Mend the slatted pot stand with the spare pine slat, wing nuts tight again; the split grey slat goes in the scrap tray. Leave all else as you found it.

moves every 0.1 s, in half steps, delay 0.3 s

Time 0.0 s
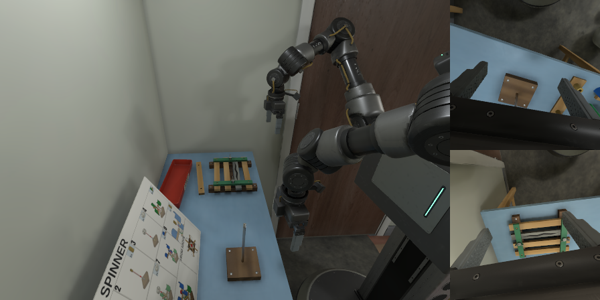C531 R551609477500600500513500401110e609521497 L541637360500600500513500401110e574529317

hold
R500498500 L500498500
R500490500e500492500 L500490500e500492500
R500482500e500482500 L500482500e500482500
R501474498e500472500 L501474498e500472500
R503466499e499466502 L501466498e500466500
R502458501e500460500 L500458500e500460500
R500450500e503454497 L500450500e503454499
R500446500e504452495 L500446500e505452497
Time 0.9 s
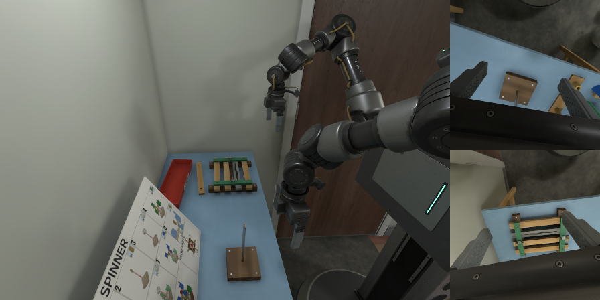C531 R551605476500600500513500401110e609515497 L541632360500600500513500401110e574523317

R501454498e501456498 L500454500e503456499
R501458498e500460500 L502460501e500458500
R500460500e499460502 L502462501e500460500
R499458502e500458500 L500458500e500458500
R500458500e500458500 L500456500e500458500
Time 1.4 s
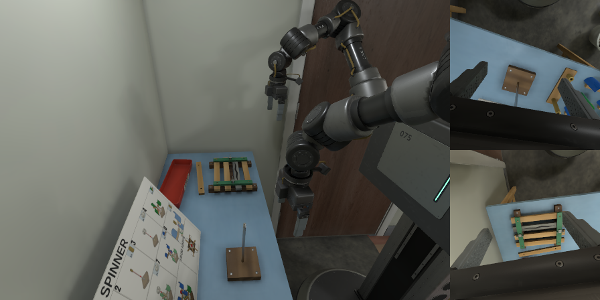C531 R551593477500600500513500401110e610505497 L541620360500600500513500401110e575513317

R501460498e500460500 L501460498e500460500
R501462498e500460500 L501462498e500460500
R500462500e499460502 L500462500e497462501
R500458500e500458500 L500458500e500460500
R500458500e500460500 L500458500e500458500
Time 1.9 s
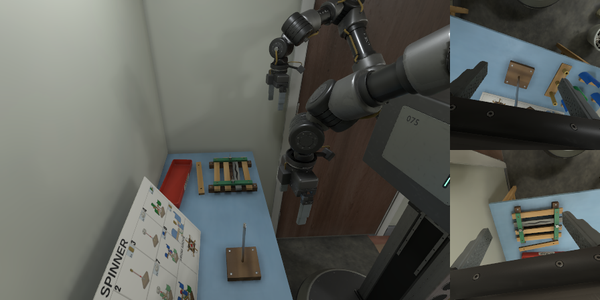C531 R551582477500600500513500401110e610494497 L541609360500600500513500401110e575502317

R500460500e499460502 L500460500e500460500
R502458501e500460500 L500460500e500460500
R501460498e500460500 L500460500e500460500
R501458498e500458500 L500458500e500458500
R500458500e500456500 L501458498e500456500
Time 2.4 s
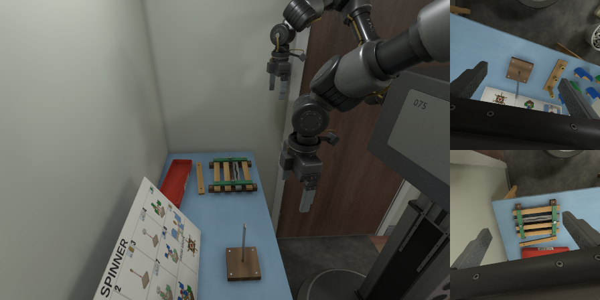C531 R551571477500600500513500401110e610483497 L541598360500600500513500401110e575491317

R500458500e500456500 L501458498e500458500
R500458500e500458500 L500458500e500458500
R500460500e500460500 L500460500e500460500
R500460500e499462502 L500462500e500460500
R500460500e499460502 L500462500e500460500
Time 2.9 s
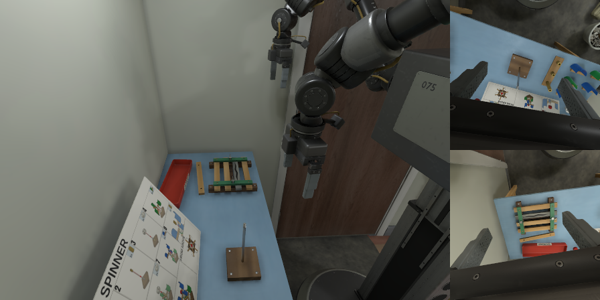C531 R551558477500600500513500401110e610470497 L541586360500600500513500401110e575477317

R501460498e500458500 L500458500e500458500
R501458498e500458500 L501456498e501458498
R502458501e500458500 L501458498e501458498
R500462500e499460502 L503462499e497460501
R500470500e494464504 L502470501e495466503
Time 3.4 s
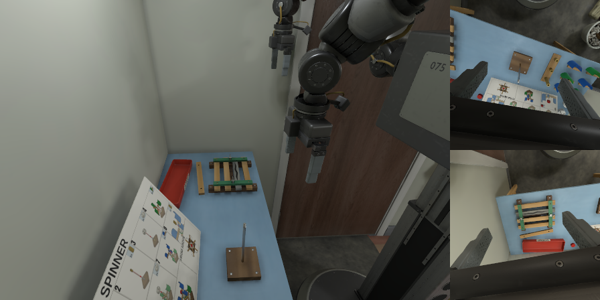C531 R551548477500600500513500401110e610459497 L541575360500600500513500401110e575466317

R500478500e497474503 L500480500e495476503
R500488500e499486502 L498488499e497486501
hold
L500498500
hold
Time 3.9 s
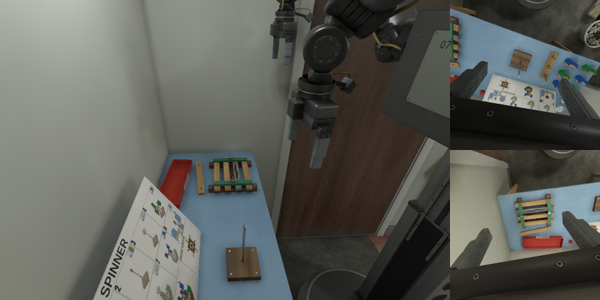C531 R551539477500600500513500401110e609451497 L541567360500600500513500401110e574458317

hold
B502500502
B508500512
B518500527
R491500495 L494502494 B529501543
B538502556
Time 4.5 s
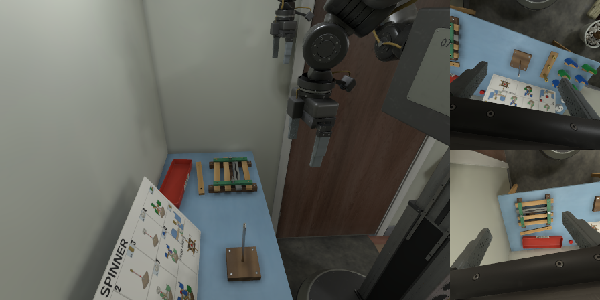C531 R551539476500600500513500401110e608451497 L541567360500600500513500401110e574458317

R483502488 B544503565
R491500489 B548503569
B549503569
B546503566
B542502561
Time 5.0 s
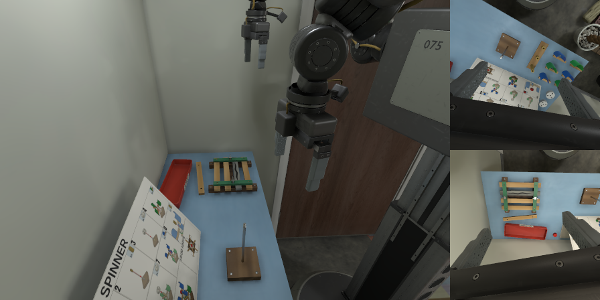C531 R518539454500600500530500405110e572451484 L529567337500600500530500405110e569458301

B534502549
R505498504 B525501536
B515501522
hold
R510498514 L507494511
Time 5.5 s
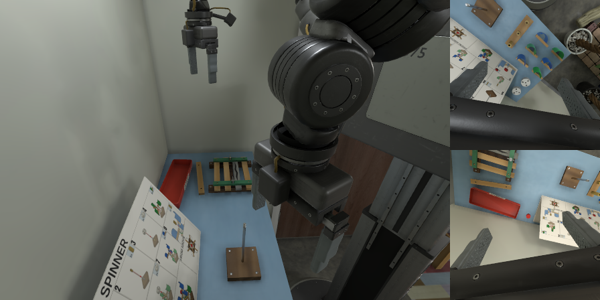C531 R480539413500600500552500414110e525450455 L517567302500600500551500414110e565458277

hold
hold
hold
hold
R502520507501494498490e488520517 B500500500
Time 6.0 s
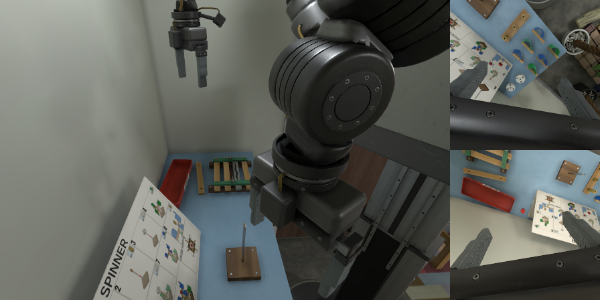C531 R476539407500600500555500416110e519451450 L517566297500600500554500416110e565458273

R512540527501488498500e480542535
R520564549501480496500e480556548
R521582562501472496493e485560552
R522590566501470496500
R523592565499468496493
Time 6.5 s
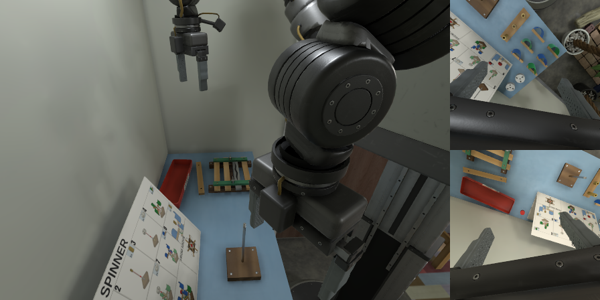C531 R476543408501600500558500419100e517455454 L517567296500600500555500416110e565458273

R525592563499468497500
R526590566500468500492
R530590569500468500500e518558546
R529590571498468499493e523542537
R527590570498470499500e520530528
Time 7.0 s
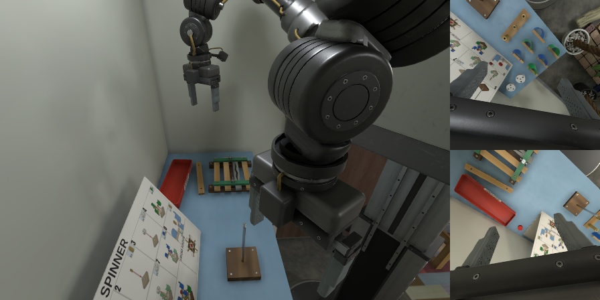C531 R482567426504600501578497438086e515474470 L517567297500600500554500416110e565458273

R526590568498470499492
R526590568500468500500
R528590568499468502492
R529590571497468501500
R527588570497468501493
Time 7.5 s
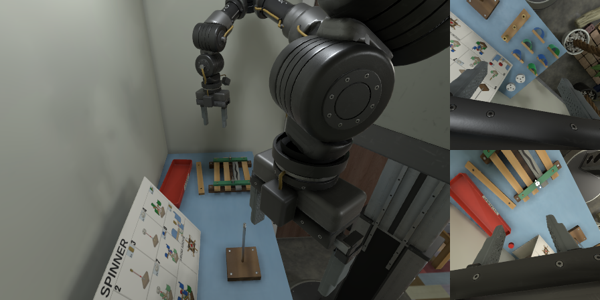C531 R489592444505600500593495463063e520486480 L517566297500600500554500416110e565458273

R527590570499468504500
R527590570499466504492
R527590570499466502500
R526588568501466504490
R526586568501466504500
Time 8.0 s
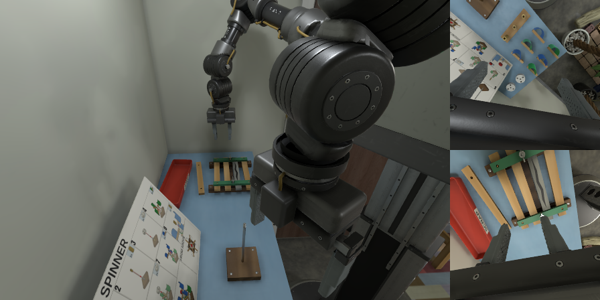C531 R496617463504600499600496493048e520494483 L517566297500600500555500416110e565458273

R523578565501466504500
R519562551501474503500
R512542534501482503500
R506518515
R503504503502498501500
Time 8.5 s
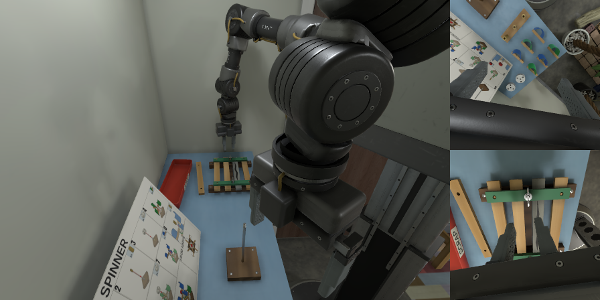C531 R503641482501600499597499524030e515509483 L517566297500600500554500416110e565458273

hold
hold
hold
hold
R497524501500498500500
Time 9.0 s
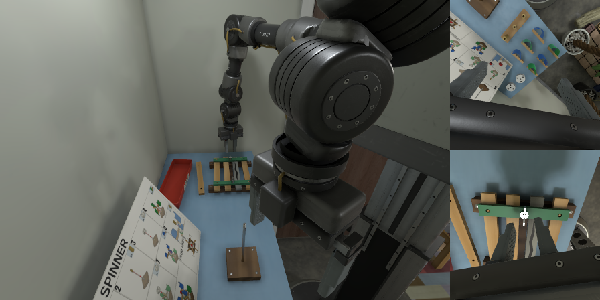C531 R505646486500600500595500532030e514514483 L517566297500600500555500416110e565458273

R497548503500496500500
R499552502500496500500 L500500500
R497542501
R500524500
hold
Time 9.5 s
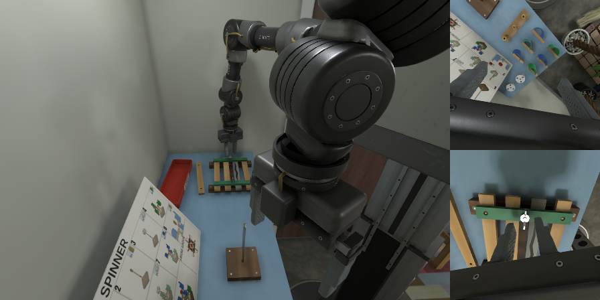C531 R505651486500600500594500534030e513519483 L517566297500600500554500416110e565458273

hold
R501498498500500500470
hold
hold
hold
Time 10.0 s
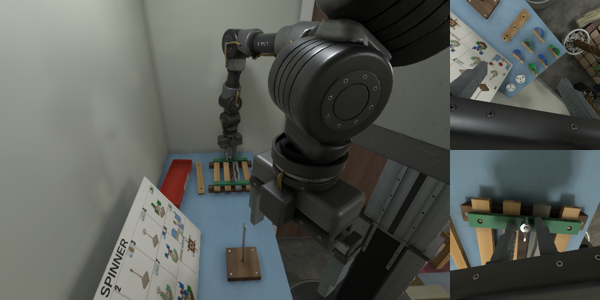C531 R504657487500600500594500534030e512525482 L517566297500600500554500416110e565458273

hold
hold
hold
hold
R498500499499484502500
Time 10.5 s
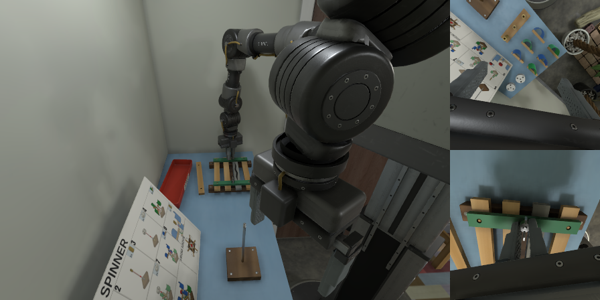C531 R505657487501600500594499534013e512525482 L517566297500600500554500416110e565458273

R497500501499464502500
R497500501500438500500
R498500499500422500500
R498500499500418500500
R498500499500428500529
R498500499500456500500
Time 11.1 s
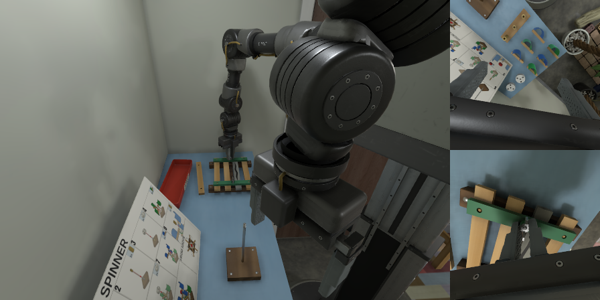C531 R505657487500600500573500569013e512525482 L517566297500600500554500416110e565458273

hold
hold
hold
hold
R504498501
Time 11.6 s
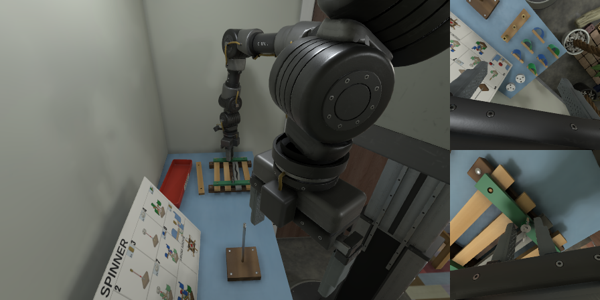C531 R504657487500600500545500589036e512525482 L517566297500600500555500416110e565458273

R516496503
R530494506
R537494515
R539496523
R520500534
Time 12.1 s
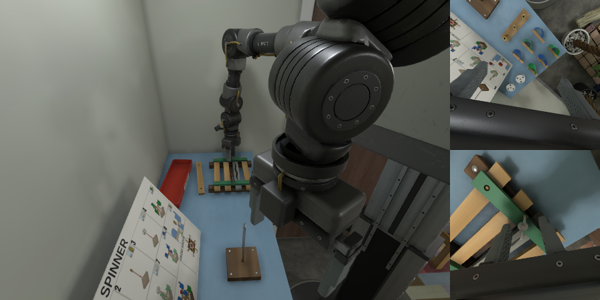C531 R506657487501600500545500589042e512525482 L517566297500600500555500416110e565458273

R502500545
R477500543
R454498535
R449500506
R458500482
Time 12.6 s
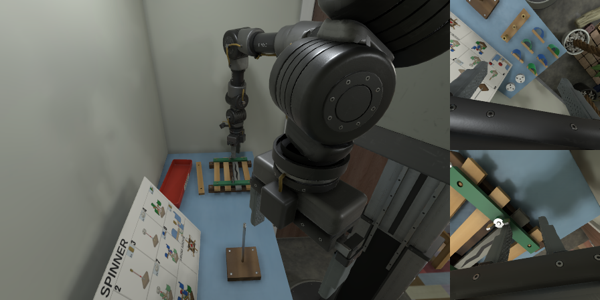C531 R511656495501600500545500589042e513524482 L517566297500600500555500416110e565458273

R477500461
R499498453501500503500
R523498455
R542500470
R548500495
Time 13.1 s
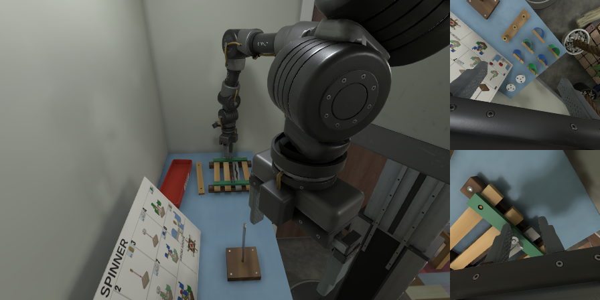C531 R503656493501600500545499589042e512525482 L517566297500600500554500416110e565458273

R542498518
R523498537
R502500545
R478500546
R456500536
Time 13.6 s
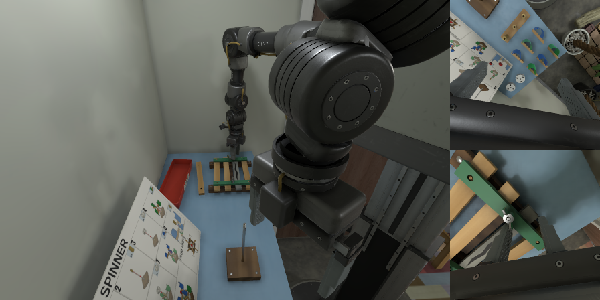C531 R511656490499600500545500589043e512523482 L517566297500600500555500416110e565458273

R451500509
R457500484
R476498465
R496498454
R523498457
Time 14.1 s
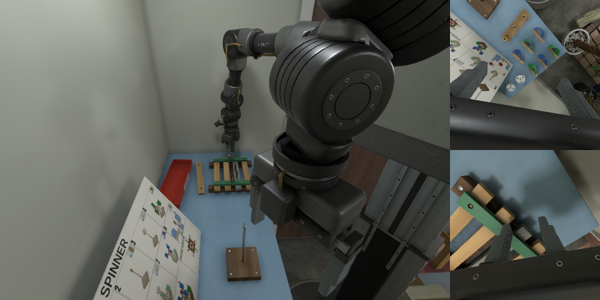C531 R503656496500600500545500589042e512525482 L517566297500600500554500416110e565458273

R542500470
R551500494
R542498518
R525498538
R504500546
